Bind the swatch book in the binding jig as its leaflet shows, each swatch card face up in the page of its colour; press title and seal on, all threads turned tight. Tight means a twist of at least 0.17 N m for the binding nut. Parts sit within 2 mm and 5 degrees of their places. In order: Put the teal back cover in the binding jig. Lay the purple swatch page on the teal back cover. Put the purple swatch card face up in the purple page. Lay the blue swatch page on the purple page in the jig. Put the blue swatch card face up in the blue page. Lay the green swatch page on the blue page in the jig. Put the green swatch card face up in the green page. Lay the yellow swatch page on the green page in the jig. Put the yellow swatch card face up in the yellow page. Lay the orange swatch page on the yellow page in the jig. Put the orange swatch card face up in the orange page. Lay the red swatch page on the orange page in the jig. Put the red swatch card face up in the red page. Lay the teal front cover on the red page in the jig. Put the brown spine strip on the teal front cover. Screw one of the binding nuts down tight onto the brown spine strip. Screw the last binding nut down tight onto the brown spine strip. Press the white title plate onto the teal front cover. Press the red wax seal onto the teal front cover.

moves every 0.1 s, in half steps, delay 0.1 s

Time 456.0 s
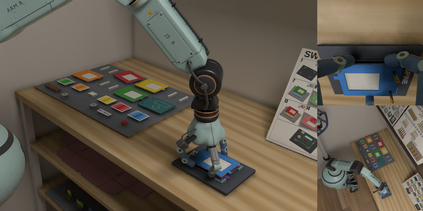C526 R534639441507600503474499597085t500463637i532516637m432538647e467516448

R498504499
Rm504500500
Rm504501499
Rm503502499
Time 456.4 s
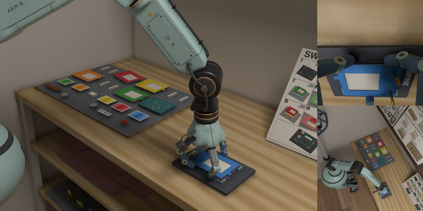C526 R534640441507600503475499597085t500463637i531516636m432539646e468517447

Rm495504498
Ri500502501m492504498
Ri499502500m493502498
Rm494501498
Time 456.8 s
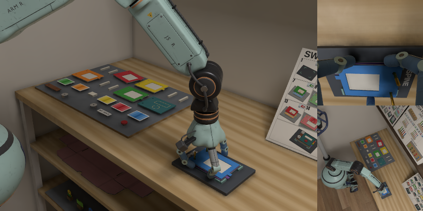C526 R534640441507600503475498597088t500464637i531516636m426544644e468517447

Rm499500500
Rm500500501
Ri500501501m502499501
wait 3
R499498498
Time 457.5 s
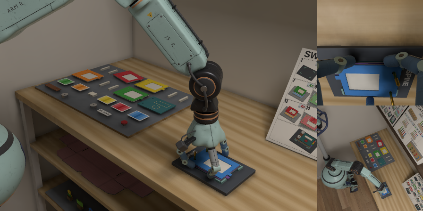C526 R534640441507600503475498597088t500464637i530516636m425543644e468517447

R497494497
R499488498
R501482498
R500482500m499501500
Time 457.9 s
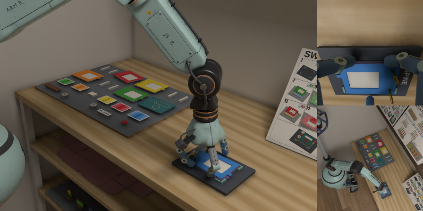C526 R534638440507600503475499597088t500464637i530517637m425543644e467516447

R500488500
R500494500
hold
hold
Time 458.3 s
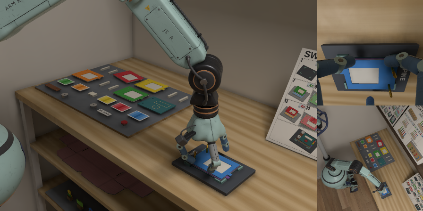C526 R534635440507600503475499597090t500464637i530517637m424544644e466514447

hold
R500484500t500499501i501501501m516491503
R497466503
R489456518500502500500m515491502
R478456535499506502500m511493500
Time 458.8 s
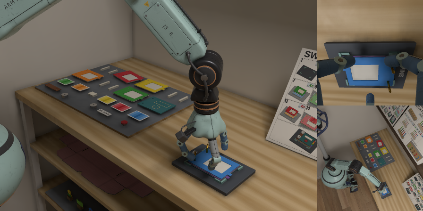C526 R533632441507600503475499597082t500464638i531518637m435538646e464512448

R463472558499512502500m511494500
R449492580499514502500m511494500
R445500587499516504500t500497504m511494501
R445502589501516504500m511494500
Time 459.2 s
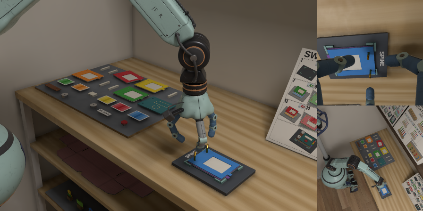C526 R525626453506600502483499598072t500463638i531518638m448530646e458504454

R443504586501516504500t500498503m510494500
R443506588501516504500m510494497
R445508589501516504500m510494493
R445510587501516502500t500503499i497499499m503498500
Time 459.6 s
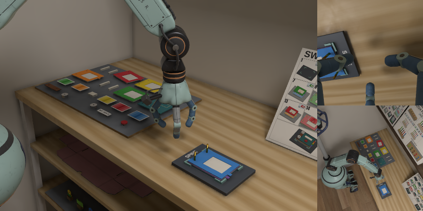C526 R513627472504600501495499600065t500461642i531518638m460523646e452500464

R445510587499516502500t500512495i489494495m511493500
R443512588499516504500t500503496i499500500m503498497
R443512588501516504500t500506498i493496497m513493494
R446512585501516504500t500494502i507504502m499501493
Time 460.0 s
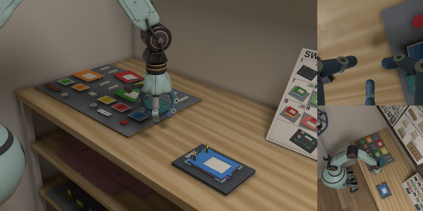C526 R500629491502600499508501600047t500469638i525515635m470517644e447498474

R450512576501514502500t500496501m497502497
R457512567501512502500t500496499
R467508551501510502500
R475504537501508502500
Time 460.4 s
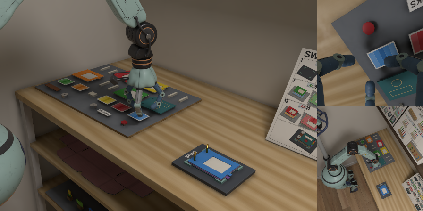C526 R489632507501600499519501598055t500464639i530518637m470518638e443499483

R487502519
hold
hold
hold
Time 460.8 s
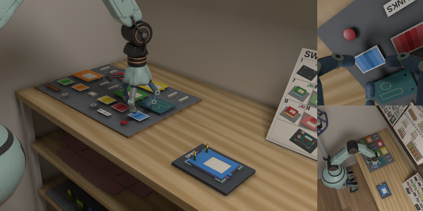C526 R486632512500600499522501597057t500464638i531518637m469518638e442500485

hold
R502516501
R501532502
R499534502
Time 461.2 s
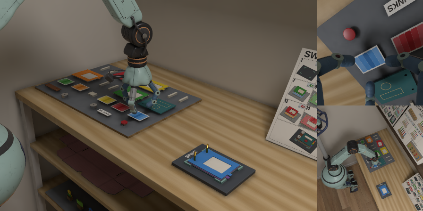C526 R486634512500600499522501598057t500464638i531518637m469518638e443501485

R499530502
R500520500
R500512500
hold
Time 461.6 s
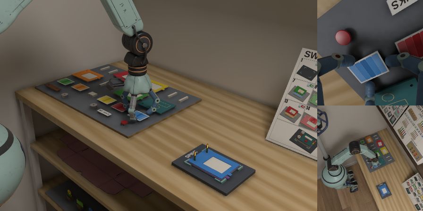C526 R486640513499600499522501598057t500464638i531518637m469518638e446505488

hold
hold
R500502500t500506496i495497496m504497495
R500504500t500506495
hold
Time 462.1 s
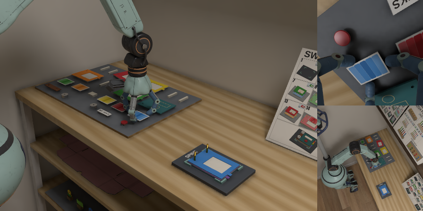C526 R486641513500600499522501598055t500465637i531518636m469518637e446505488

Rt500500501i499499501m501499501
Ri498499501m502499502
Rt500500502i498498500m503498501
Rt500502499m503498499
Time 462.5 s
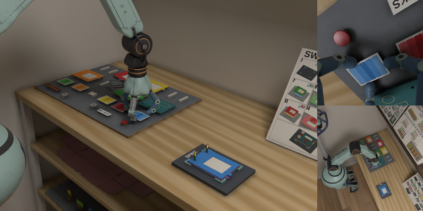C526 R486641513500600499522501598050t500467635i528516635m471517635e446505488

hold
Ri498499499
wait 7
Rm501497500
hold
hold
hold
R501502498
hold
hold
hold
R500500500
R500498500
